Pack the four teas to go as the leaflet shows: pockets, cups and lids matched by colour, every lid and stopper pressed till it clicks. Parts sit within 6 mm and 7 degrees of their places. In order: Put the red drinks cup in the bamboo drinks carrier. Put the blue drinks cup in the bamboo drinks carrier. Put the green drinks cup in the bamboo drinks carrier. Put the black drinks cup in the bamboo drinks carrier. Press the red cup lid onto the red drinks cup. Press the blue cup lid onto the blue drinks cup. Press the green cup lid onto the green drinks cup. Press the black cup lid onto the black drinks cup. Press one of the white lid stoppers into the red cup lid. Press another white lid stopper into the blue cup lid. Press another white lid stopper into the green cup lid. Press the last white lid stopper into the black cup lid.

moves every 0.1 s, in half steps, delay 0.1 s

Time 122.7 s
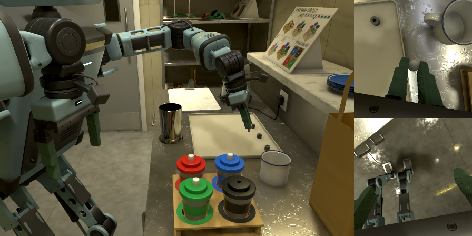C523 R449566361500600500469500405110e400521300 L553594449532594489466500406014e500526522

L465480395498506500500e516488423
L463480395498506500500e512490421
L463480395500508500500e508492418
L463480395500508500500e502488416
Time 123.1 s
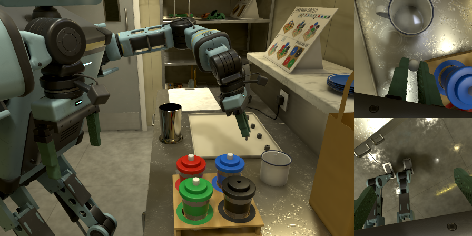C523 R449566361500600500469500405110e400520300 L544590424531594487460500408014e502524505

L460480396500506500500
L459476394500506500500
L459482396500508500500
L458482398498508500500e483492409
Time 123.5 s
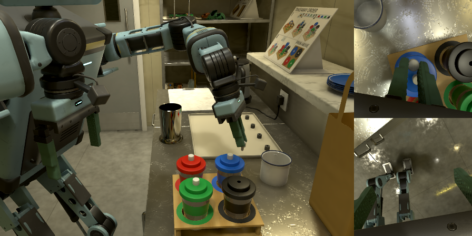C523 R449566361500600500469500405110e400520300 L537585404531594485457500410014e501523486

L460486404498506500500
L462490413500506500500
L475510440500504500500
L488524470
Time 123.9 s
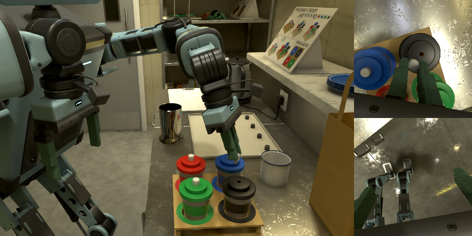C523 R449566360500600500469500405110e400520301 L529585385530594484453500412014e497523469

L497520492
hold
L500500500
hold
L502502500
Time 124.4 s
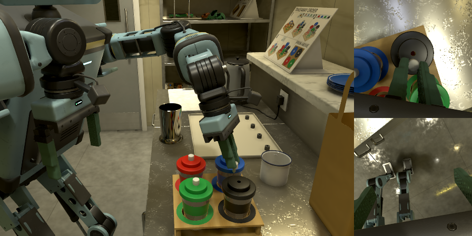C523 R449566361500600500469500405110e400520300 L529587385530594484453500412014e497525468

L511510495
L517518490
L515524490
L509524495
